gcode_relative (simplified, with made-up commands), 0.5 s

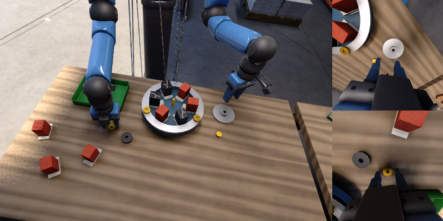R 493 -198 38, 0 -1 -100, 2 -100 1, 40. L 430 285 152, 0 0 -100, -38 93 0, 40. Base. Camera 838 -37 673, -54 9 -83, 4 100 8

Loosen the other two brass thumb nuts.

T1 G91 G1 X-6.1 Y27.2 Z52.8 A0.1 B-0.3 C-37.1 S40.3
T2 G91 G1 X48.4 Y-99.8 Z5.9 A-0.1 B0.3 C-13.4 S39.9
